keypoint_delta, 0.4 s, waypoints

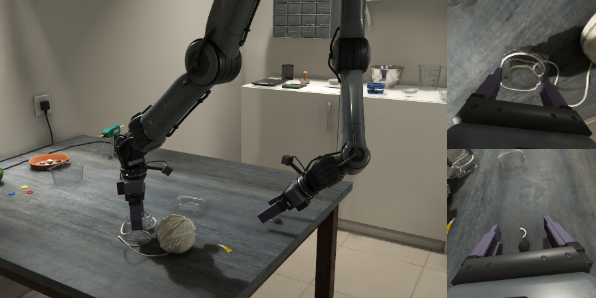R 119 559 1254, -71 64 30, 39 0 92, 88. L -242 553 1198, 0 100 1, 12 0 -99, 76. Base. Camera 592, 0 29 96, 100 2 0

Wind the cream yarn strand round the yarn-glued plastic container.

R500500500 L504484515512500505489501491 B500500500
